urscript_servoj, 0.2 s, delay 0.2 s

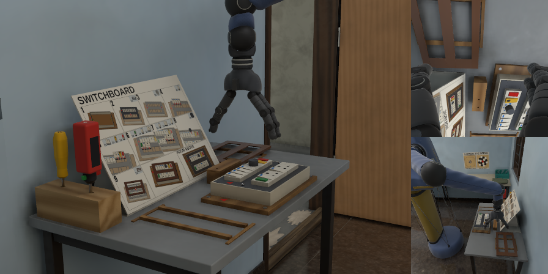R joints 85 51 -111 87 -66 -1 -50, 776 -440 109, -2 1 -100, -100 6 2, 152, tips 0 -99 173, 15 98 174, -15 99 173. Torso joints 811. Camera 137 995 467, 46 -86 -23, -88 -47 -2
servoj([1.4907, 0.8830, -1.9396, 1.5253, -1.1469, -0.0194, -0.8689])
rq_move(0)
set_thumb([0.000, -0.099, 0.173])
set_index([0.015, 0.098, 0.174])
set_middle([-0.015, 0.099, 0.173])
set_torso([0.811])

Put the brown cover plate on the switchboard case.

servoj([1.4884, 0.8391, -1.9650, 1.2851, -1.1269, 0.0742, -1.0528])
set_thumb([0.000, -0.099, 0.172])
set_index([0.015, 0.098, 0.173])
set_torso([0.815])
